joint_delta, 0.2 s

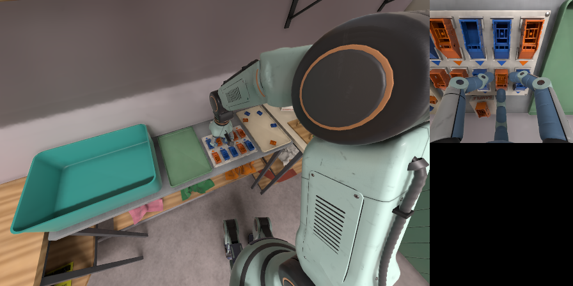R joints -20 18 107 -6 39 -55, 437 163 43, 9 3 -100, 18 98 4, 32, tips 0 -24 146, 20 12 146, -21 12 146. Torso joints 174. Camera 50 206 592, 56 -3 -83, -6 -100 0

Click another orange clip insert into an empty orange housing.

R500481542500473505499t500500500i500500500m500500500
